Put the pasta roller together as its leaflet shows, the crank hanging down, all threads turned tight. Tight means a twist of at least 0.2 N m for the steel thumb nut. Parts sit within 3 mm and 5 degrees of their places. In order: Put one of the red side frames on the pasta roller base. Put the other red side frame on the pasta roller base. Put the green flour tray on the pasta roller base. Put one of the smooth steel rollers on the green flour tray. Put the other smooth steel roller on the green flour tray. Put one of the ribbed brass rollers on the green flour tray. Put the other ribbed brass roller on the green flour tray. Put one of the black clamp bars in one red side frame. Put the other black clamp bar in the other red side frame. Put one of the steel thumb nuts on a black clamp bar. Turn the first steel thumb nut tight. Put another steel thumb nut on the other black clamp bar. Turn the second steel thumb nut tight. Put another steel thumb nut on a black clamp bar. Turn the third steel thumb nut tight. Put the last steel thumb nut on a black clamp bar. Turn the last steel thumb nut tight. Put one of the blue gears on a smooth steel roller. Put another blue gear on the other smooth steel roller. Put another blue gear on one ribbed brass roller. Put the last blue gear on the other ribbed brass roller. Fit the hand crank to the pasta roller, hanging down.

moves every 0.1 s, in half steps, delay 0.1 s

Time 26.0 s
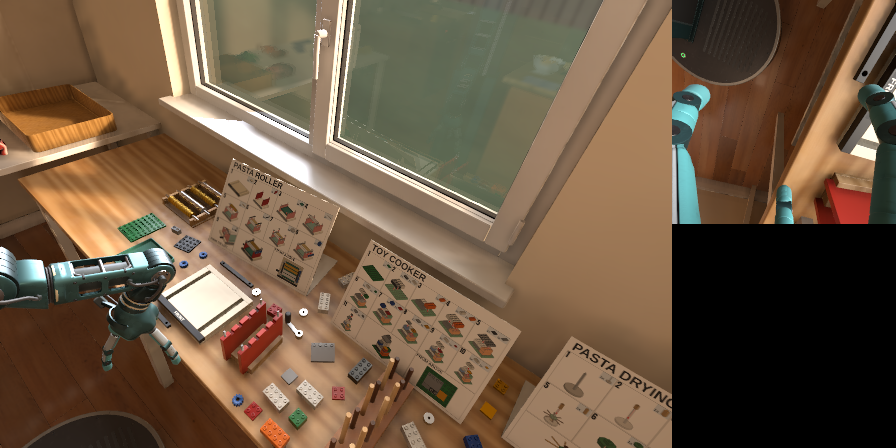C541 R406709367500600500578500563148t500416653i573542653m427542653e371624343

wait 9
R500500500500498500500
R506498501500490498500t500506500i495497500m505497500
R512494503503476497500t500512500i490494500m510494500
R520484502504456493500t500511500i490494500m510494500
R525472499504440493500t500509500i491495500m509495500
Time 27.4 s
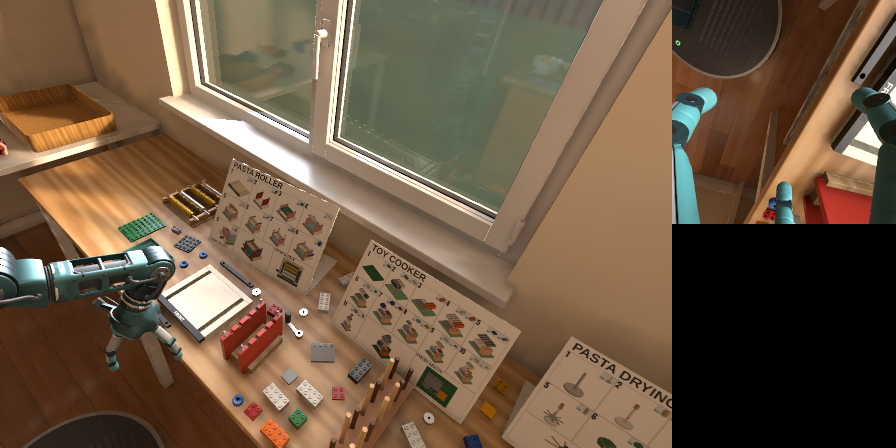C541 R409707368503600502565497576130t500426653i564537653m436537653e370624343

R524462493501428494500t500506500i491495500m509495500
R520454486498420498500t500505500i491495500m509495500
R507448477493418503500t500505500i491495500m509495500
R502444472490418506500t500507500i491495500m509495500
R506444473493418505500t500508500i491495500m509495500
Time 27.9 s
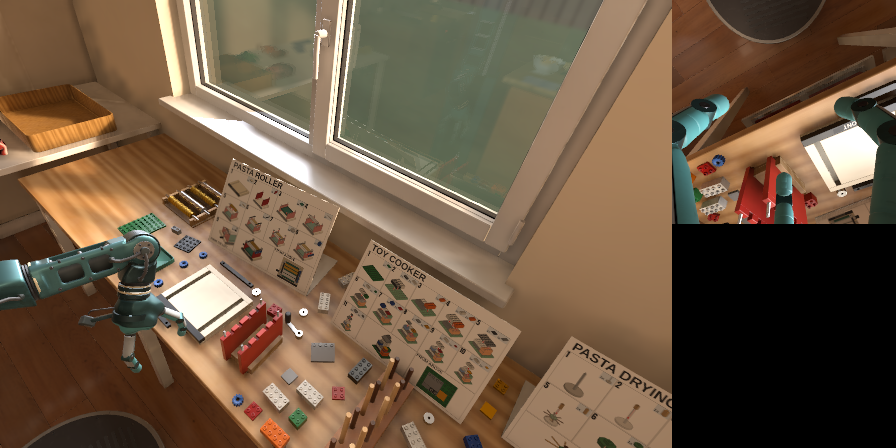C541 R413696364502600502506498600107t500434653i552530653m448530653e365625339

R515448479498418502500t500508500i490494500m510494500
R518452483498418500500t500508500i490494500m510494500
R516456485498422500500t500508500i490494500m510494500
R513462487500432500500t500508500i490494500m510494500
R510472490500446498500t500508500i489494500m511494500
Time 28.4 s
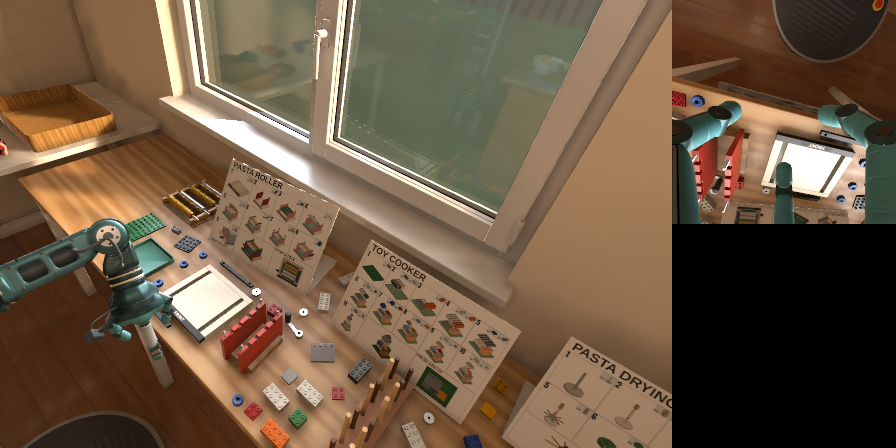C541 R417682359500600500436500577077t500447653i538522653m462522653e356626331

R508482493500462498500t500511500i489494500m511494500
R503490497500476500500t500512500i489494500m511494500
R502496500500488500500t500513500i495497500m505497500
Rt500513499i496498499m504497499
R500502500t500504499i497498499m503498499
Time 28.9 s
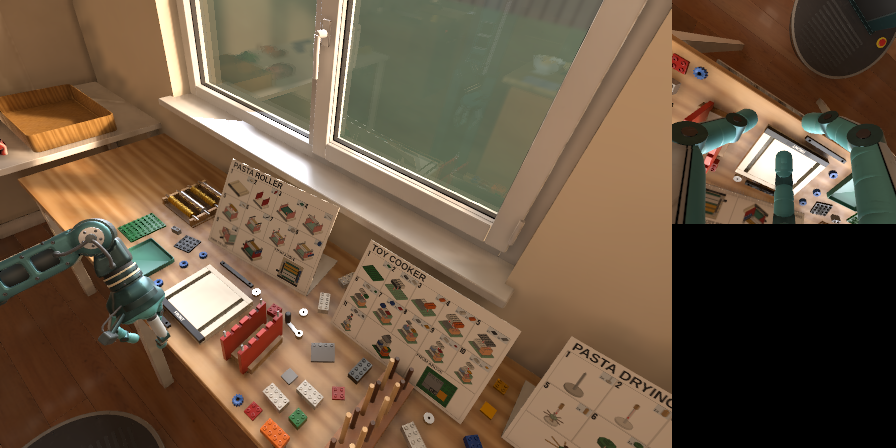C541 R418679358500600500418500558044t500466653i525514653m475514653e351626328

Rt500507497i487493495m513493495
Rt500503500i499499500m501500500
hold
Rt500501501 B506500500
Rt500504499i495497498m505497498 B519500500
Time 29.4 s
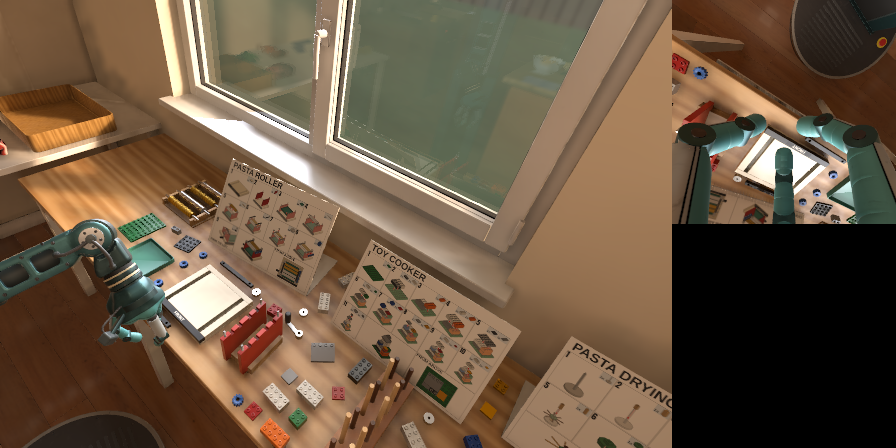C541 R418679358500600500418500558035t500472652i521512652m479512652e351626328

Rt500512495i484491492m516491492 B533500500
Rt500500501i499500500m501500500 B545500500
Rt500497502i507504503m493504503 B554500500
B559500501
B561500501
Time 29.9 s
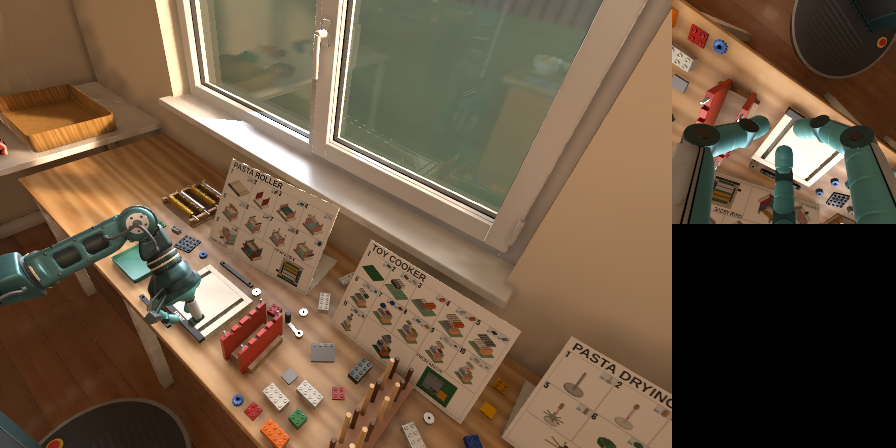C541 R436679372500600500418500558030t500474652i519511651m481511651e366626340

B558500501
B553500500
B543500500
B531500500
B518500500
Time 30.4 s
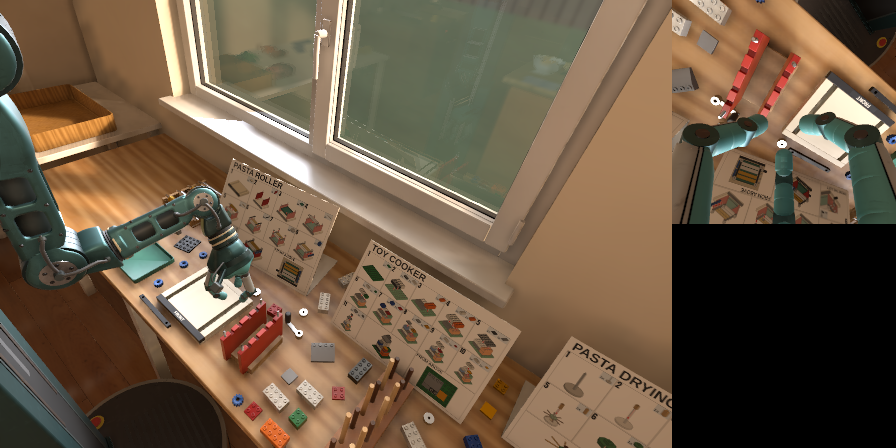C541 R459679391500600500418500558036t500473653i522513653m477513653e391626360

hold
hold
hold
hold
hold
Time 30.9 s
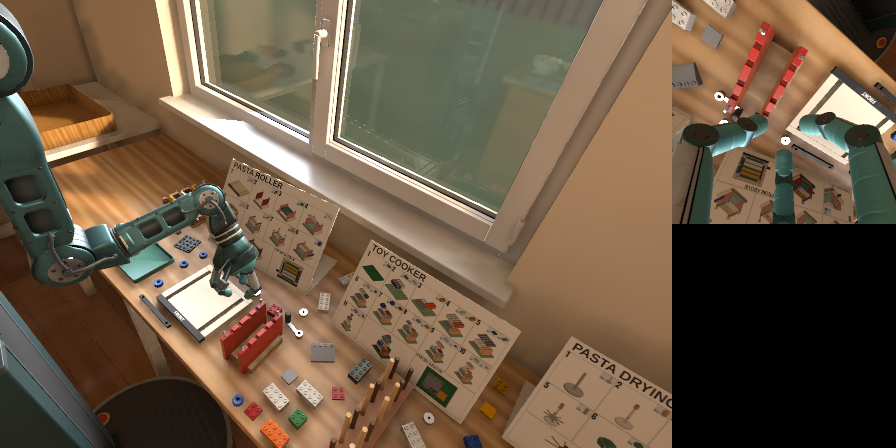C541 R459679391500600500418500558036t500473653i523513653m477513653e392626361

hold
hold
hold
hold
R498504500
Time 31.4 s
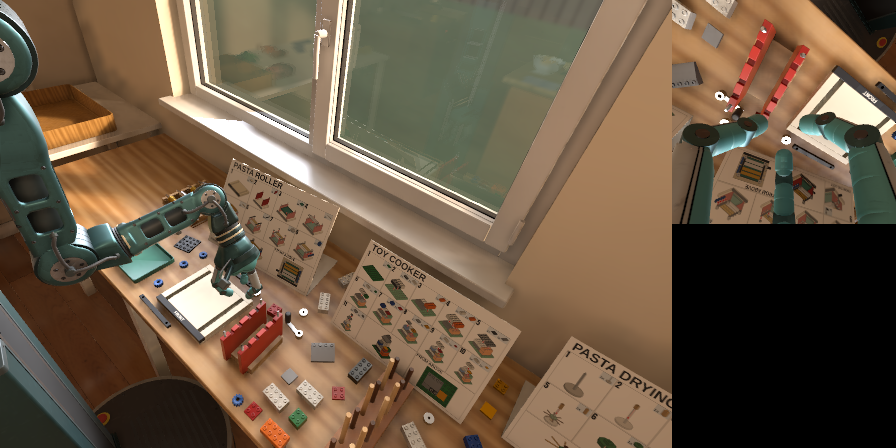C541 R459679391500600500418500558036t500473653i523513653m477513653e393626361

R502516500e500516500
R502532500e500534500
R500544500e500544500
R500550500e500544500
R500548500e500542500
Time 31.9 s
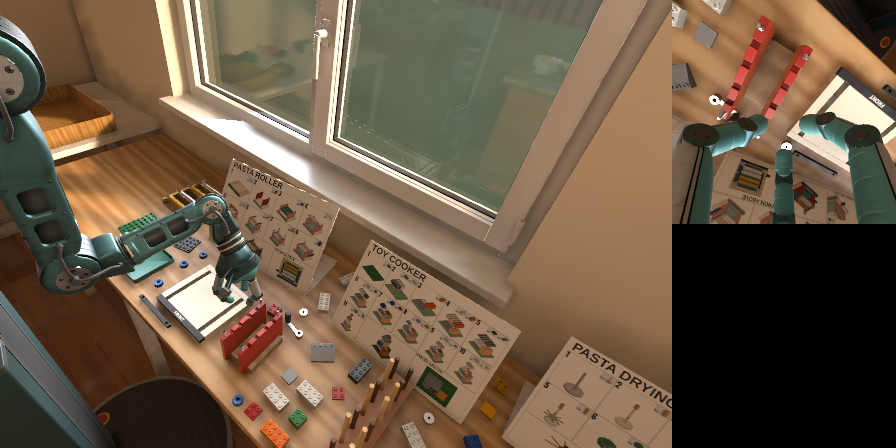C541 R460687391500600500418500558036t500473653i523513653m477513653e392632361

R500538500e500540500
R500524500e500536500
hold
hold
hold
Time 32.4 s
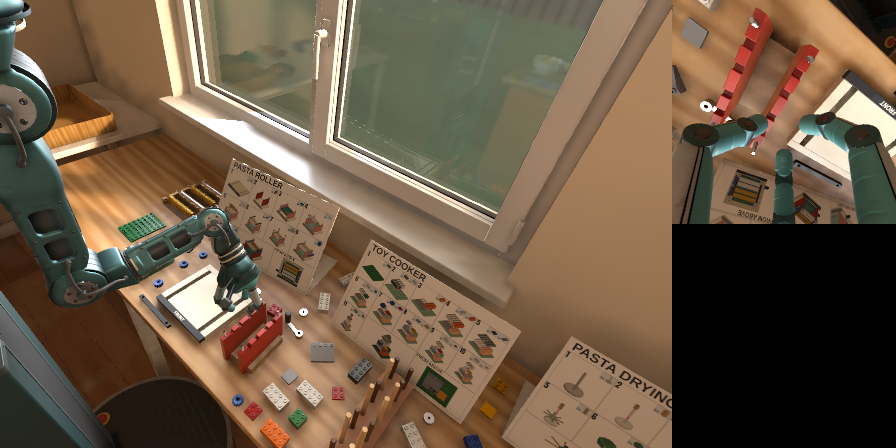C541 R460694391500600500418500558036t500473653i523513653m477513653e392641361

hold
hold
R500516492
R499532485
R499544487
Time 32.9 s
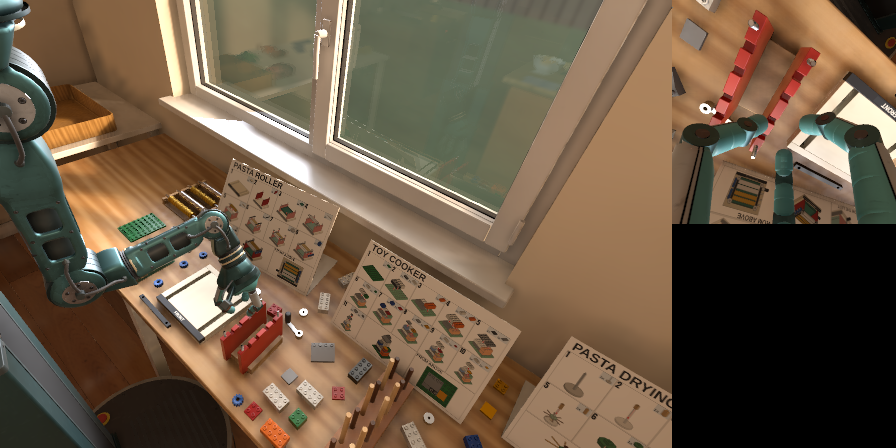C541 R459696390500600500418500558036t500473653i523513653m477513653e392641361

R500550492
R499546496
R500538500
R502528502
R500520500
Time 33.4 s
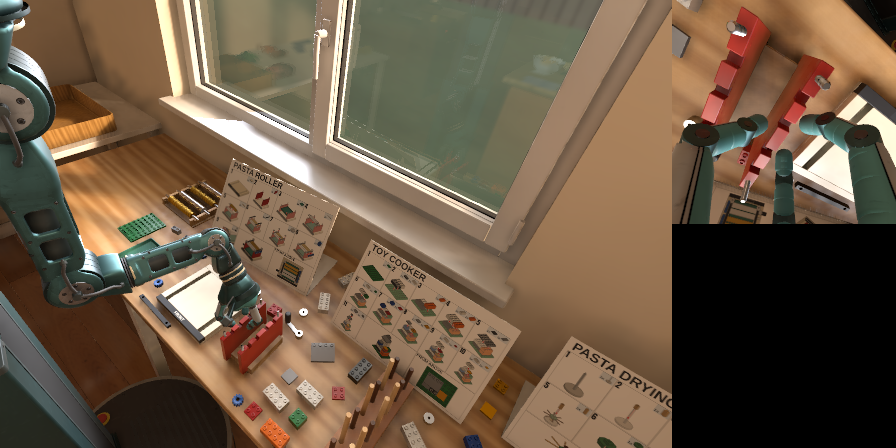C541 R459708389500600500418500558036t500473653i523513653m477513653e391641361

R500510500
hold
hold
Rt500503500i497498500m503498500
Rt500505500i495497500m505497500
Rt500505500
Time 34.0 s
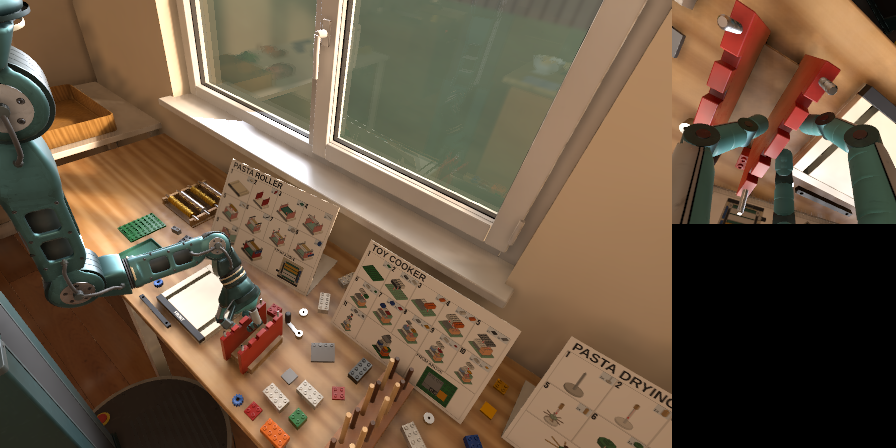C541 R459710389500600500418500558031t500476653i520512653m479512653e392641361

Rt500505500i495497500m505497500
Rt500505500i495497500m505497500
Rt500505500i495497500m505497500
Rt500505500i495497500m505497500
Rt500501500i495497500m505497500
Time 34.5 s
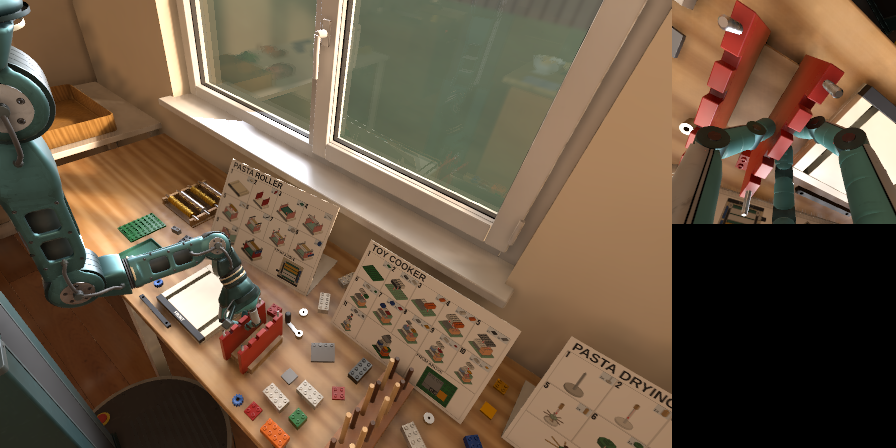C541 R459710389500600500418500558018t500482653i515508653m485508653e392641361

Ri494497499m501500499
Rt500500499i494496499m500500499
Ri494496499
Ri494496499
Rt500502499i495497499
